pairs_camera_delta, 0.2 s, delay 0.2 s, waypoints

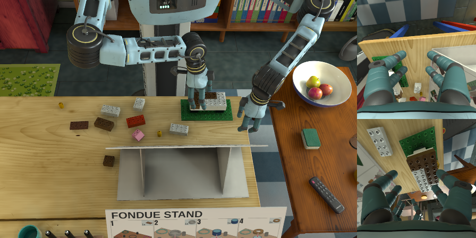R 80 -79 1132, 17 60 78, 28 -79 55, 75, tips 18 -45 132, 19 46 131, -19 42 131, -19 -42 131. L 228 11 1115, -14 55 82, -7 82 -56, 39, tips 18 28 131, 19 -28 131, -19 -28 131, -19 28 131. Base. Camera 1001, 4 -56 -83

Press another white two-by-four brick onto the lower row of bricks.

R: position x=-127 y=+26 z=-9 rotation rx=-0.9 ry=+19.3 rz=+29.1 grip=-3 thumb thumb_x=+0 thumb_y=+1 thumb_z=+0 index index_x=+0 index_y=-1 index_z=+0 middle middle_x=+0 middle_y=+1 middle_z=+0 ring ring_x=+0 ring_y=-2 ring_z=+0 | L: position x=-115 y=-5 z=+2 rotation rx=-0.4 ry=+5.8 rz=+0.8 grip=+1 thumb thumb_x=+0 thumb_y=+0 thumb_z=+0 index index_x=+0 index_y=+0 index_z=+0 middle middle_x=+0 middle_y=+0 middle_z=+0 ring ring_x=+0 ring_y=+0 ring_z=+0 | base forward=+0 left=+0 turn_left=+0.0
